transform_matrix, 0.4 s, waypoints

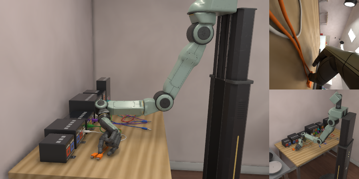R 593 161 19, 44 66 -61, -81 58 4, 15, tips 19 32 148, 20 80 150, 8 52 90, -13 49 80. Base. Camera 646 1164 525, -18 -96 -20, -98 18 1
matrix: -0.385 -0.812 0.438 0.593 -0.479 0.582 0.657 0.161 -0.789 0.043 -0.613 0.019; gripper: 0.015; thumb: 0.019 0.032 0.148; index: 0.020 0.080 0.150; middle: 0.008 0.052 0.090; ring: -0.013 0.049 0.080
base: 0.000 0.000 0.000

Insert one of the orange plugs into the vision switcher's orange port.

matrix: -0.382 -0.816 0.433 0.587 -0.484 0.576 0.659 0.164 -0.788 0.042 -0.615 0.016; gripper: 0.014; thumb: 0.020 0.032 0.148; ring: -0.013 0.048 0.079
base: 0.000 0.000 -0.001
